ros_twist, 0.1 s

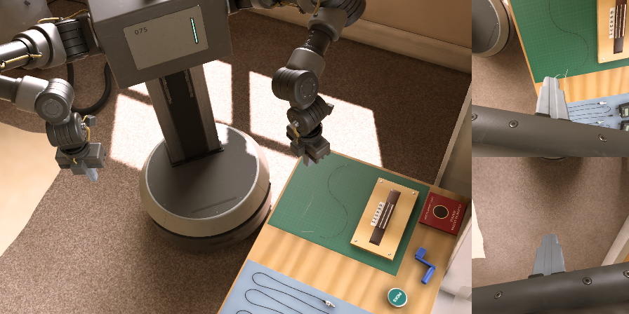R 420 -300 1034, 0 0 -100, 34 94 0, 0. L 572 240 1018, -1 1 -100, 94 34 0, 0. Camera 1334 -68 2315, -54 9 -84, 31 95 -10

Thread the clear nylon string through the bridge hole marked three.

right_twist: {linear: {x: 0.000, y: 0.000, z: 0.000}, angular: {x: 0.00, y: 0.00, z: 0.00}}
right_gripper: {position: 0.000}
left_twist: {linear: {x: -0.004, y: 0.053, z: -0.027}, angular: {x: -0.21, y: -0.07, z: 0.61}}
left_gripper: {position: 0.000}
